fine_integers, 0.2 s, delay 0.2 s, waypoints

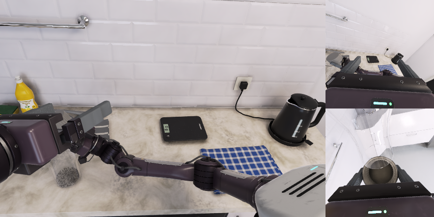R 749 -21 295, 59 52 62, -70 71 7, 88. L 436 53 592, 31 -91 -27, -87 -39 32, 110. Camera 147 181 843, 49 -60 -64, -74 -67 5
74947,-2074,29545,-2902,8790,7596,8794,43645,5315,59166,17846,-8683,10622,11000

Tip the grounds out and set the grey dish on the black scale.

75034,-1952,29755,-2933,8866,7592,6646,43684,5302,59150,17847,-8694,10631,11000
